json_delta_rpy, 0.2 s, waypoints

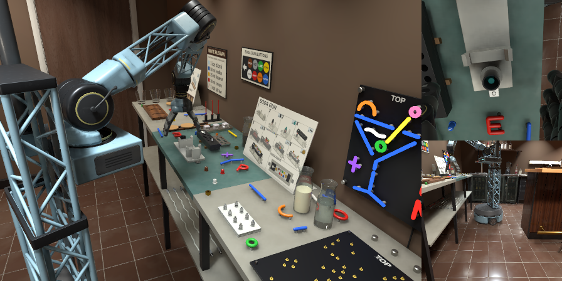R 682 368 993, 0 0 -100, -87 50 0, 152, tips 0 -91 177, 30 91 178, 0 90 178, -30 91 178. Base. Camera -242 -886 1554, 62 69 -37, 74 -67 0

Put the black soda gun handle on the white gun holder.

{"arm": {"position": {"x": 5.0, "y": -4.8, "z": 5.8}, "rotation": {"roll": 0.0, "pitch": 0.0, "yaw": 0.3}, "thumb": {"thumb_x": 0.0, "thumb_y": 2.5, "thumb_z": -1.0}, "index": {"index_x": 0.0, "index_y": -4.4, "index_z": 0.0}, "middle": {"middle_x": 0.0, "middle_y": -4.1, "middle_z": 0.0}, "ring": {"ring_x": 0.0, "ring_y": -5.5, "ring_z": 0.0}}, "base": {"forward": 0.1, "left": 0.0, "turn_left": 0.0}}
